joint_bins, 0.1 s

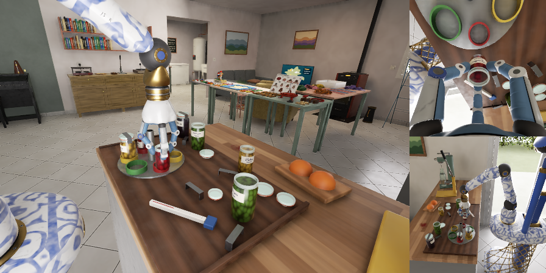R joints -38 15 -34 114 10 53 43, 448 54 108, 0 0 -100, 71 -70 1, 35, tips 0 -24 146, 22 13 146, -22 13 146. Torso joints 570. Base. Camera 244 -432 366, 54 75 -38, 81 -58 3

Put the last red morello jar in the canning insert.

129 128 131 128 127 128 117 36 128 128 128 128 128 128 128 128 128 128 128 128 128
